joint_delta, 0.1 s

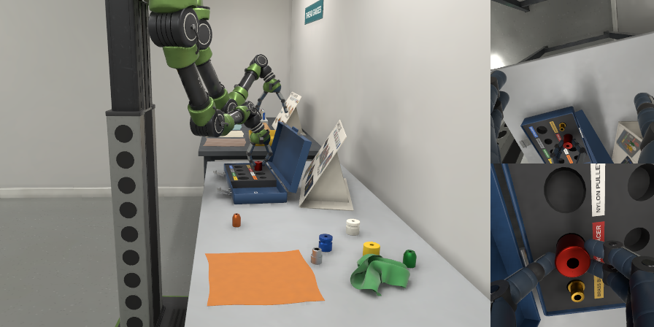R joints -67 27 70 -32 -78 -119, 356 291 888, -5 -1 -100, -99 -13 5, 26, tips 0 -23 145, 12 20 146, -12 20 146. L joints 55 27 105 40 -110 131, 425 602 1087, 0 0 -100, 97 -26 0, 126, tips 0 75 145, 12 -74 147, -12 -74 147. Torso joints 689. Base. Camera 311 -1591 1351, -1 97 -24, 100 1 1

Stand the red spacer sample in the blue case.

R500500489499510506485t500513496i500487495m500492497 B500500500
